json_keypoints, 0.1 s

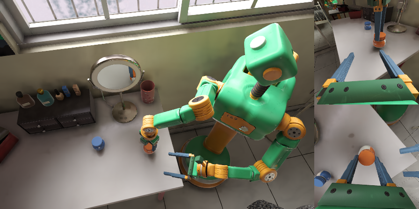R 368 -290 75, -1 -2 -100, 15 99 -2, 49. L 390 -166 70, 29 -88 -37, -95 -31 0, 80. Camera 652 -88 987, -46 -27 -85, -55 84 3
{"right": {"points": [369.0, -287.8, 195.0, 363.2, -324.6, 75.7, 373.3, -256.0, 74.3]}, "left": {"points": [355.1, -60.6, 113.9, 342.7, -182.2, 69.6, 437.6, -150.8, 69.8]}}

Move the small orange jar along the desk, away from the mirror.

{"right": {"points": [396.7, -253.1, 193.5, 392.3, -283.3, 73.9, 400.8, -226.0, 73.1]}, "left": {"points": [355.2, -60.6, 113.9, 342.7, -182.1, 69.5, 437.6, -150.8, 69.7]}}
